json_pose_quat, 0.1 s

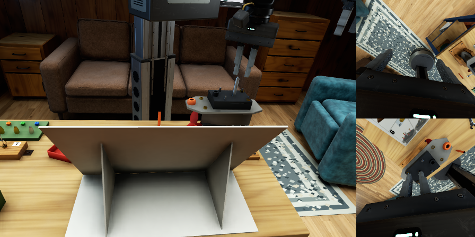R 558 -162 283, 0 0 -100, -87 -49 0, 17. L 608 280 369, 0 0 -100, 0 -100 0, 110. Base. Camera 899 -651 484, -64 55 -54, 60 79 8
{"right": {"position": [0.558, -0.162, 0.283], "rotation": [0.001, -0.863, 0.505, -0.001], "gripper": 0.017}, "left": {"position": [0.608, 0.280, 0.369], "rotation": [0.000, 1.000, 0.000, 0.000], "gripper": 0.110}, "base": [0.000, 0.000, 0.000]}

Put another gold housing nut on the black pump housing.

{"right": {"position": [0.547, -0.180, 0.273], "rotation": [0.001, -0.967, 0.256, 0.000]}, "left": {"position": [0.608, 0.280, 0.368]}}
